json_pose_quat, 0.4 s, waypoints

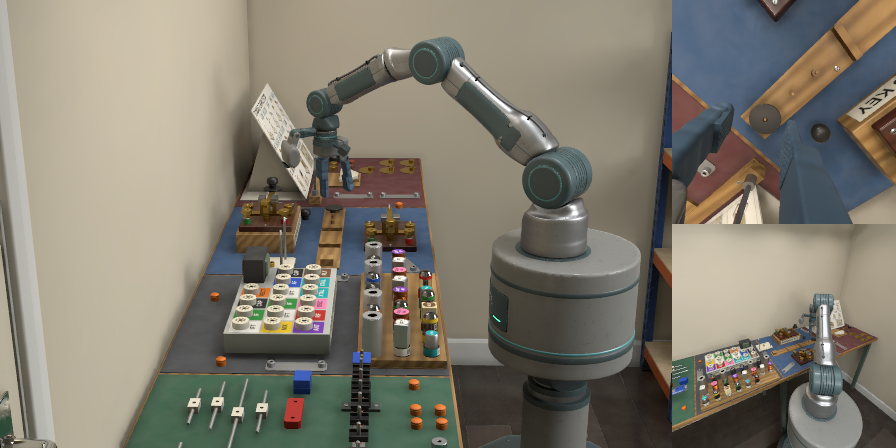R 512 -485 832, 0 1 -100, 93 36 0, 59. Base. Camera 793 2130 1626, -11 -94 -32, -99 12 -1
{"arm": {"position": [0.512, -0.485, 0.832], "rotation": [0.003, -0.566, -0.825, -0.002], "gripper": 0.059}, "base": [0.000, 0.000, 0.000]}

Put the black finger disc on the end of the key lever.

{"arm": {"position": [0.515, -0.489, 0.822], "rotation": [-0.002, -0.569, -0.822, 0.003]}}
